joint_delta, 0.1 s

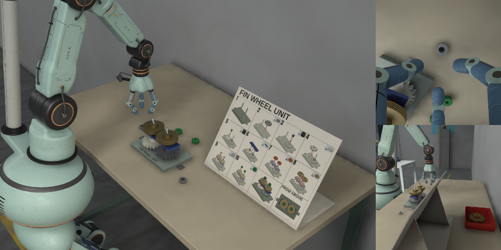R joints -6 6 129 -2 37 7, 332 36 944, -1 0 -100, 100 0 -1, 45, tips 0 -30 146, 27 15 146, -26 15 146. Torso joints 254. Base. Camera -530 -1317 1883, 53 66 -54, 78 -62 1

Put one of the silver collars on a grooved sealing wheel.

R488540509503449510501t500500500i500500500m500501500 B500500500
